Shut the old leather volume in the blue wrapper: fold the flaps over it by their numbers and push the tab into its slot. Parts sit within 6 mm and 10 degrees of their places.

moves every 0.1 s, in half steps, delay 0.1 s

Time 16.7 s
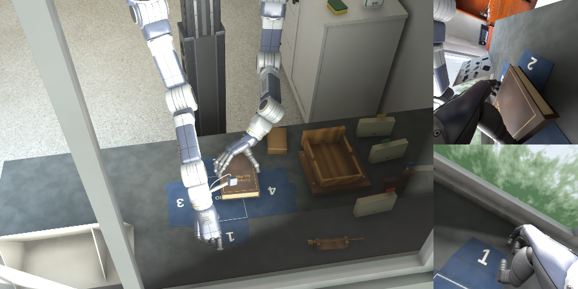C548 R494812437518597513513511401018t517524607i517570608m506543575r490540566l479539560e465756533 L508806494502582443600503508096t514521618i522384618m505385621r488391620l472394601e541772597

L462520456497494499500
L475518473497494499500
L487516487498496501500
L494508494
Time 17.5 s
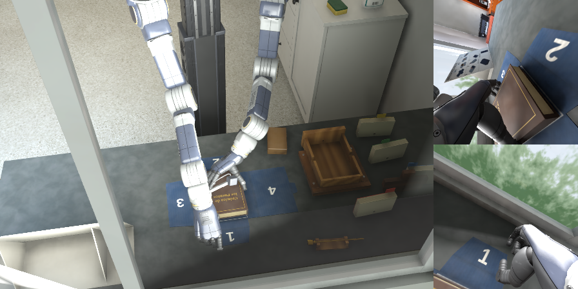C548 R494812437518597513513511401018t517524607i517570608m506543575r490540566l479539560e465757533 L499813482506582443599503514096t515520618i522384618m505385621r488391620l472394601e538770587

hold
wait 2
L502496503
hold
hold
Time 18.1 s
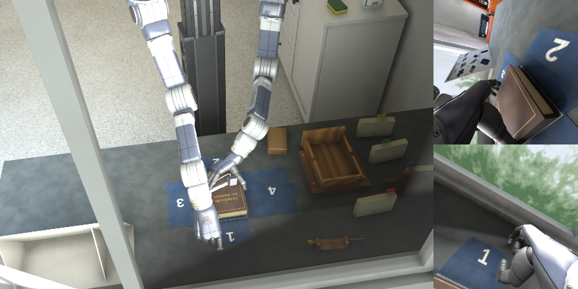C548 R494812437518597513513511401018t517524607i517570608m506543575r490540566l479539560e465757533 L499813482506582443599503514096t515521618i522384618m505385621r488391620l472394601e538770587

hold
R499500503 L500500500502502503500t498475506m499518503
R499502503 L499506498503502505500
R499506503 L500506500502502503500
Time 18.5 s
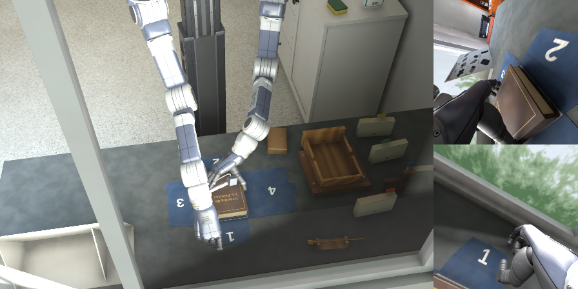C548 R494812437518597513513511401018t517524607i517570608m506543575r490540566l479539560e465757533 L499813482504583444599505514096t515521618i522384618m505386621r488391620l472394601e538770587

R501508502 L501504502
R499508503 L501504502
R499506503 L499506503t502479506i499519506m500513502
R499508503 Lt498494502i500506503m500504501
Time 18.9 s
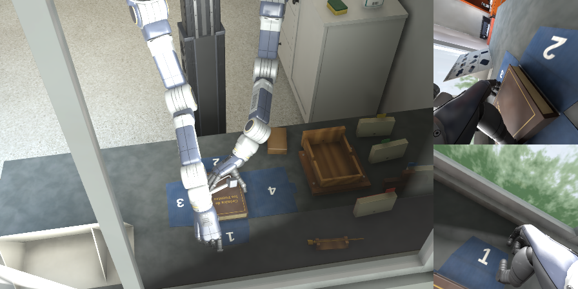C548 R494814437518597513513511401018t517524607i517570608m506543575r490540566l479539560e465757533 L499815481503583444599505513096t516521618i521384618m505386621r488391620l472394601e538770586

R501508502 L501500504t500501500i500499500m500499500r500499500l500499499
R501510502 L500490507t500502499i500499499m500498499r500497499l500498498
R499510503 L499476510t500503498i500498498m500498497r500496498l500496497
R499506503 L499458517500500500500t502504497i500497497m500497497r500495497l499493495
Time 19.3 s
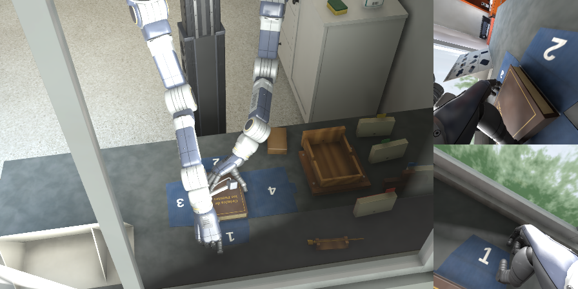C548 R494817437518597513513511401018t517524607i517570608m506543575r490540566l479539560e464756533 L499814482503583445599505513096t515523617i521382617m505383620r488389620l473395602e538770586

R499504503 L500446522t499509493i500489491m499488490r500487490l498484487
R499504503 L500450522t499512490m499487490r500483487l497483483
L499462517t499508492m499491492
R501500502 L501480509r500493494
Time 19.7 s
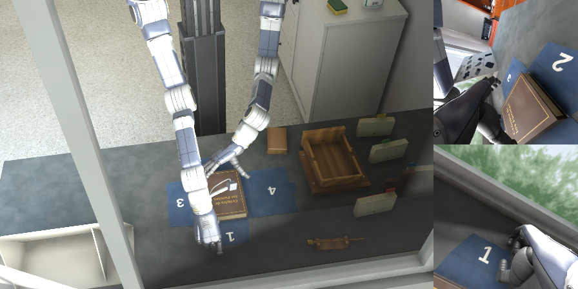C548 R494818437518597513513511401018t517524607i517570608m506543575r490540566l479539560e464756532 L499804486503583444599505513096t515534609i522372608m504371610r488374608l471380589e539771589

hold
L501498502
hold
R499498503
hold
Li499500500m500501500
Lt500496505i498506506m500519506r500509504l499498498
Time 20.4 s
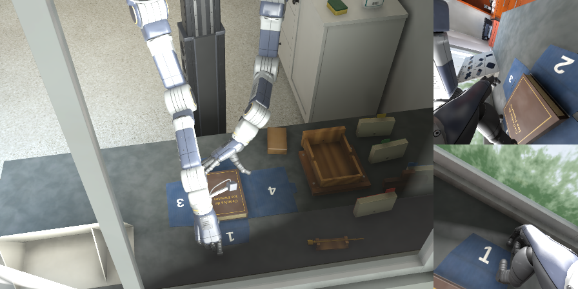C548 R494818437518597513513511401018t517524607i517570608m506543575r490540566l479539560e464756532 L499802486503583445599505513096t515536606i522371608m504370608r488370605l470377586e539771589

Lt502489510i495514512m500558501r499544510l501519514
Lt499480514i495522514m501577478r501580488l505559516
Lt501482511i496518510m502561462r502574464l509579488
Lt502487507m502528469r500542457l507559459
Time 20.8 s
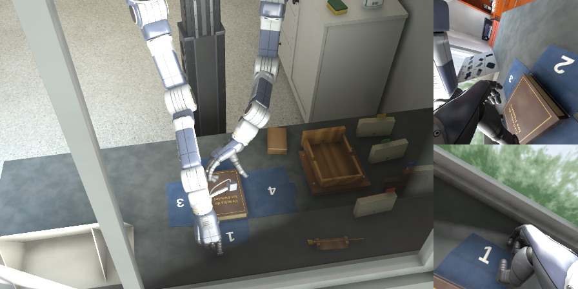C548 R494818437518597513513511401018t517524607i517570608m506543575r490540566l479539560e464756532 L499802486503583445599505513092t515521619i516388621m505441600r490436606l473420605e539771589

Lt501494503m501507486r500512475l504523460
Lt499497501m500502494r501502492l501503481
Lt498499500r501500498
Lr501500498l500500498
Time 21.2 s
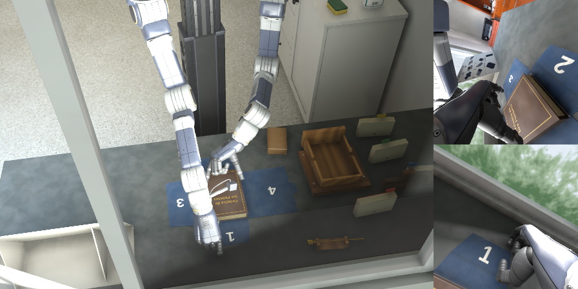C548 R494818437518597513513511401018t517524607i517570608m506543575r490540566l479539560e464756532 L499802486503583445599505513072t516512623i515394623m506456576r489460571l479461561e539771589

hold
Lr500500498l500500499
Lr500500498
Lr500500498
Lr500500498
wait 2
L499498503507488507500t500498501i500502501
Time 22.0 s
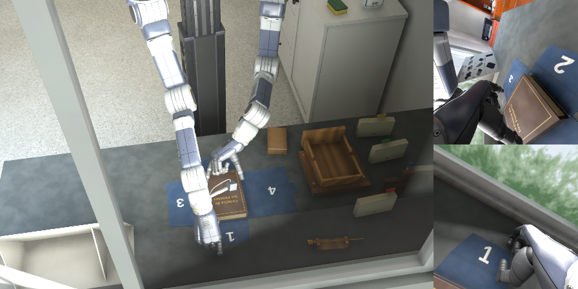C548 R494818437518597513513511401018t517524607i517570608m506543575r490540566l479539560e464756532 L499802486503583445599505513071t515512623i515394623m506457574r490460567l478461560e539771589

L502498503513476516500t500496501i500504501
L503498505514472517500i500504501
L504498507514472517500t500496501i500504501
L503498508514472517500
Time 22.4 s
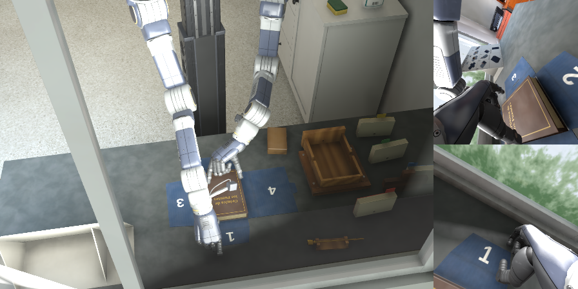C548 R494818437518597513513511401018t517524607i517570608m506543575r490540566l479539560e464756532 L499802487503588453594513530065t515508624i515398625m506457574r490460567l478461560e539771590

L504498507514472517500t500497501i500503501
L504498507515472516500t500492502i500509502m500500499r500500499l501500499
L504498507515472516500t500497500i500504500m501500500l501500500
L504500507514472517500t500498499i500502499
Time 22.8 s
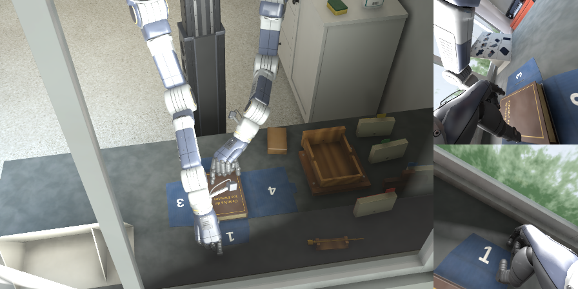C548 R494818437518597513513511401018t517524607i517570608m506543575r490540566l479539560e464756532 L500802489500593463583520552056t515502626i515405626m506457574r490460566l479461559e539771593

L504500507514472517500i500500499
L505500508514472517500t500498500i500501500
L507502510514472517500t500494501i500508501m500500499
L508504509515472516500t500480501i501521500m500500497r500499498l500500498
